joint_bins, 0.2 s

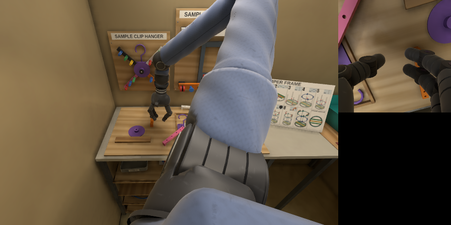R joints 14 119 -50 115 -44 13 102, 402 -782 927, 6 5 -100, 100 3 6, 31, tips 0 -28 177, 15 26 178, -15 26 178. Torso joints 721. Base. Head -70 37. Camera 96 -106 1550, 27 -74 -62, -94 -34 0

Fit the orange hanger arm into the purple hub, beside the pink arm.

111 117 151 106 115 139 89 51 128 128 128 128 128 128 128 128 128 128 128 128 128 128 128
